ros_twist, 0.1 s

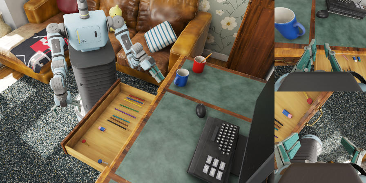R 553 -212 155, 0 0 -100, 0 -100 0, 120. L 509 364 231, 66 44 -61, 67 -71 22, 25. Camera 1423 -44 1139, -67 19 -72, 28 96 0

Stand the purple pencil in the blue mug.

right_twist: {linear: {x: 0.000, y: 0.000, z: 0.000}, angular: {x: 0.00, y: 0.00, z: 0.00}}
right_gripper: {position: 0.120}
left_twist: {linear: {x: 0.039, y: -0.184, z: -0.145}, angular: {x: -0.38, y: 0.35, z: -0.18}}
left_gripper: {position: 0.025}
